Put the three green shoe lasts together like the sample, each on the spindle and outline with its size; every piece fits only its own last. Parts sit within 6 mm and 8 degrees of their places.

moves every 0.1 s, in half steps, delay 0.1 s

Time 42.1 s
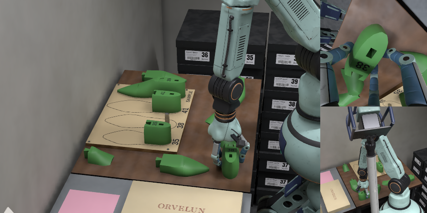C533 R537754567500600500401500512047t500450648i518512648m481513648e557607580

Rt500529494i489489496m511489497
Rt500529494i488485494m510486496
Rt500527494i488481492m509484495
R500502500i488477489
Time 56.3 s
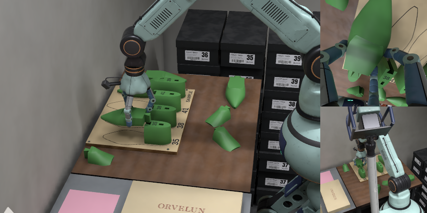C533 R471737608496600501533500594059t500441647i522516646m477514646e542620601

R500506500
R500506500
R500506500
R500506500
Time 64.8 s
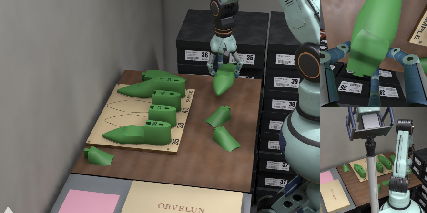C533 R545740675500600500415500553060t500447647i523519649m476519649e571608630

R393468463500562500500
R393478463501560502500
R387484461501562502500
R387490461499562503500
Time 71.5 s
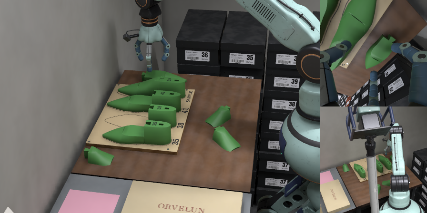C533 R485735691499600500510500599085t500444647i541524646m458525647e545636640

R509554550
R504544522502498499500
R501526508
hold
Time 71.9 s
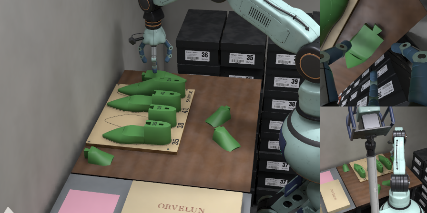C533 R487746704500600499504501600085t500444647i541524646m458525647e544648648

hold
hold
Rt500488500i490494500m511493500
hold
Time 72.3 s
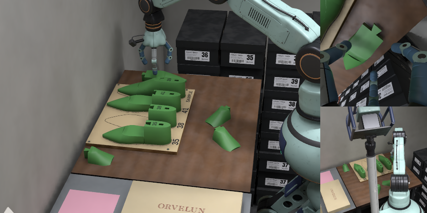C533 R487747704500600500504500600085t500443647i541524646m459524647e544649649

Rt500489500
Rt500491500
Rt500493500
hold
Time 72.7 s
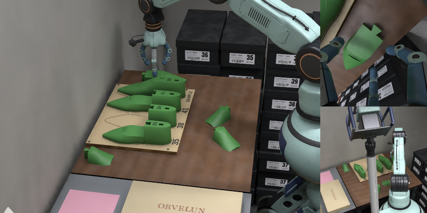C533 R487747704500600500504500600080t500428647i531518646m469518647e544649649

hold
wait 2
R499514496
R497530493500498500500
R500540494
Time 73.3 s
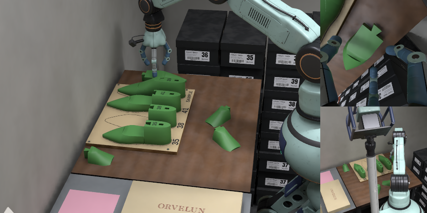C533 R487747704500600500504500600081t500425647i531518646m469518647e543649649

R501538497
R500530500
R500520500
R500510500
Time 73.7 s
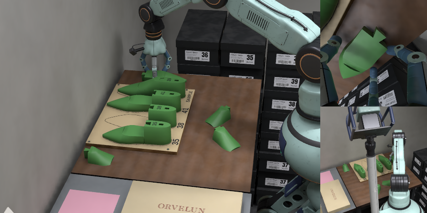C533 R487756703500600500504500600081t500425647i531518646m469518647e542653649

hold
hold
R500500500t500511500i491495500m509495500
Rt500521501i490494500
Rt500521500i492495500m508495500
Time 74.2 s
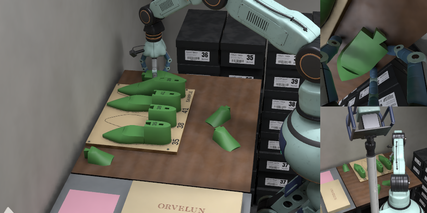C533 R487757703500600500504500600081t500426647i531518646m469518647e542654650

Rt500519499i492495500
Rt500525497i491492498m505495499
Rt500530496i489488497m507491498
Rt500534494i488483494m509486496
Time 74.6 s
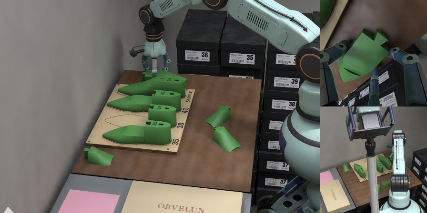C533 R487757703500600500504500600061t500443647i523518648m476517648e542654649

Rt500535494i488477492m511481494
Rt500535493i489475491m512476491
Rm511475491
hold
hold
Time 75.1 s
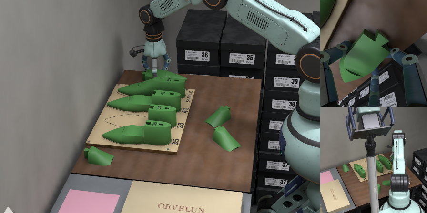C533 R487757703500600500504500600059t500445646i522518648m477518648e542654649

R499476496498498501500
R498446490500490500500
R495424472501468502500
R491420450500448500500
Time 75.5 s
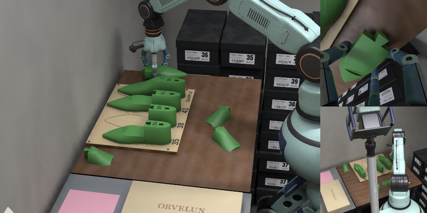C533 R486750701500600501497499600059t500445646i522518648m477518648e543650648

R488430438500434500500
R488446434500428500500
R487460430500426500500
R488468432499428498500
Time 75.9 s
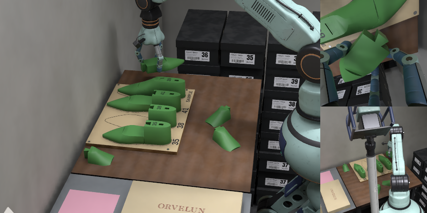C533 R484736687499600501449498586059t500445646i522518648m477518648e545635639

R488474432499428498500
R488478432500428500500
R488482432500428500500
R488486434500430500500
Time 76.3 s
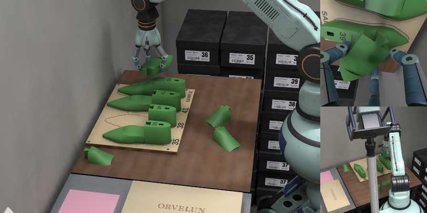C533 R481731672498600501411498545059t500445646i522518648m477518648e545627630

R488488432500428500500
R488490432500426500500
R488492432498428501500
R488494432498428501500
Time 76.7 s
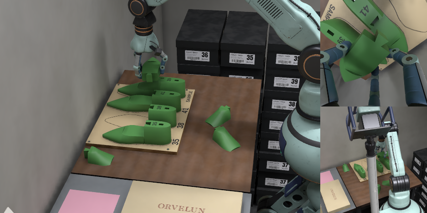C533 R478728657497600501400497491059t500445646i522518648m477518648e546622622

R488496434500428500500
R488498434500428500500
R488500432498428501500
R488504432498428501500
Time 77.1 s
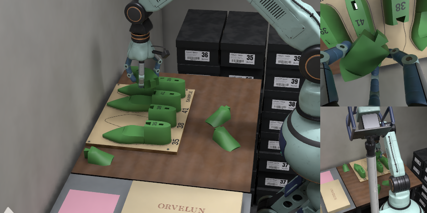C533 R476728642497600499420497440059t500445646i522517648m477517648e546619616

R488508432498426501500
R488510434498428501500
R491516439498436501500
R491520445498442501500
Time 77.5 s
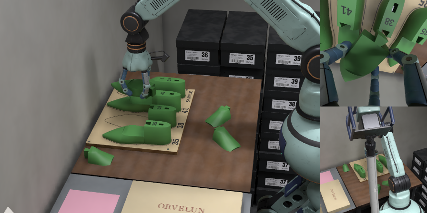C533 R473730627498600497463496407059t500445646i522517648m477517648e545619610

R493524460498458501500
R495524476501474502500
R498516490501488502500
hold
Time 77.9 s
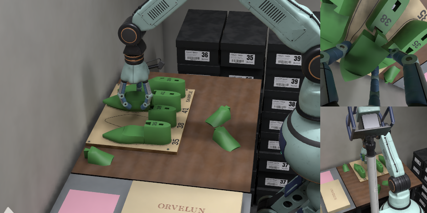C533 R472735619498600496490496401059t500445646i522517648m477517648e542621607

R500500500500500500500
hold
hold
R501500504500500504500
R503502507500500506500
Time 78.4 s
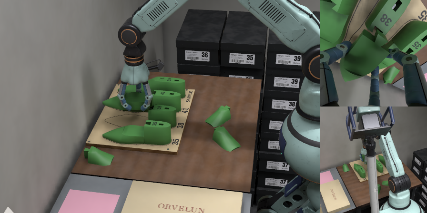C533 R472736619498600496491496401059t500445646i522517648m477517648e541621607

R502502506
R501502502
R500504500
R500506500
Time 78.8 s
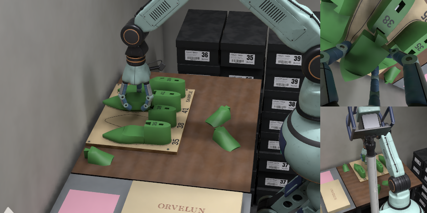C533 R472736620496600496491496401059t500445646i522517648m477517648e542621607

R500506500
R500506500
R500508500
R502508499
